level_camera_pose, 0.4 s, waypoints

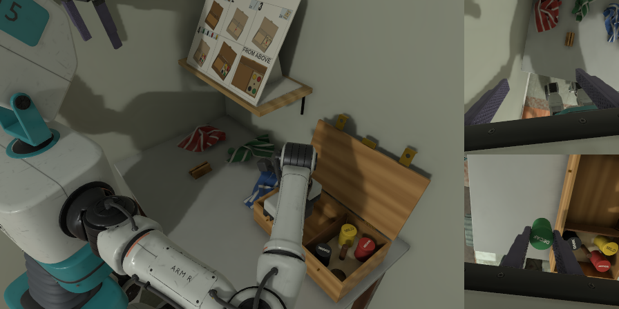R 102 653 448, -1 100 0, 81 1 58, 41. L -388 290 878, 10 98 14, 82 0 -57, 128. Base. Camera 818, -4 64 77, 100 5 0
R526663362499600500581501558041 L403573470510598514582500443128 B500500500

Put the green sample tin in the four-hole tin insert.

R560667355500600500581500558035
